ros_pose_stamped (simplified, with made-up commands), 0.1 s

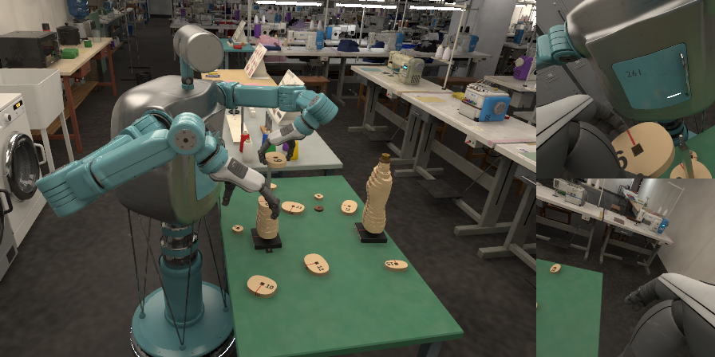R 418 -401 423, 0 31 -95, 100 0 0, 96, tips 15 -11 123, 21 103 125, 4 104 125. L 379 -20 372, -15 27 -95, 88 48 0, 61, tips 16 -11 125, 20 -87 125, 4 -86 125. Base. Camera 641 -1091 866, -23 86 -46, 96 28 4
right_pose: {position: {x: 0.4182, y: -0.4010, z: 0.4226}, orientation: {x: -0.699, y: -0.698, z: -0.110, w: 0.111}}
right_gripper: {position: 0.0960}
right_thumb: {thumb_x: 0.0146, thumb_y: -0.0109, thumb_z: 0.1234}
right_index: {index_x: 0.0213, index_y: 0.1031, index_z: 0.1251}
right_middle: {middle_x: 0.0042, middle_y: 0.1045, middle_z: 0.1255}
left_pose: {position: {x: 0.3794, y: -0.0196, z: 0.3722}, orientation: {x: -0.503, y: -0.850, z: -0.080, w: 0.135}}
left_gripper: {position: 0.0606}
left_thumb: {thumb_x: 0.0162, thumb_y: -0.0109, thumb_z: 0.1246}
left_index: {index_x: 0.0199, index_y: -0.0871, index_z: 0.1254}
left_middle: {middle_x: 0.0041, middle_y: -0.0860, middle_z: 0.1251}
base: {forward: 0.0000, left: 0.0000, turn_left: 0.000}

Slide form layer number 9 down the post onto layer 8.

right_pose: {position: {x: 0.4181, y: -0.4007, z: 0.4228}, orientation: {x: -0.699, y: -0.698, z: -0.110, w: 0.111}}
right_thumb: {thumb_x: 0.0147, thumb_y: -0.0115, thumb_z: 0.1237}
right_index: {index_x: 0.0213, index_y: 0.1046, index_z: 0.1249}
right_middle: {middle_x: 0.0043, middle_y: 0.1046, middle_z: 0.1255}
left_pose: {position: {x: 0.3760, y: -0.0143, z: 0.3723}, orientation: {x: -0.504, y: -0.849, z: -0.080, w: 0.134}}
left_gripper: {position: 0.0458}
left_thumb: {thumb_x: 0.0183, thumb_y: -0.0443, thumb_z: 0.1175}
left_index: {index_x: 0.0192, index_y: -0.0644, index_z: 0.1227}
left_middle: {middle_x: 0.0043, middle_y: -0.0730, middle_z: 0.1230}
base: {forward: 0.0001, left: 0.0001, turn_left: 0.000}
